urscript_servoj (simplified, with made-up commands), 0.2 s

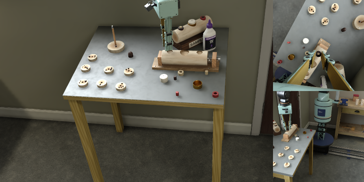R joints 13 50 84 1 46 -38, 907 -204 129, 1 1 -100, 41 -91 -1, 25. Torso joints 148. Camera 636 1213 1109, 23 -72 -65, -97 -20 -12
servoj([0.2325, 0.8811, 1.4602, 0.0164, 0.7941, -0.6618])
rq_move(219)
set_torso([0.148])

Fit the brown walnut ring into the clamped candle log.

servoj([0.2382, 0.8858, 1.4705, -0.0029, 0.7828, -0.6507])
rq_move(255)
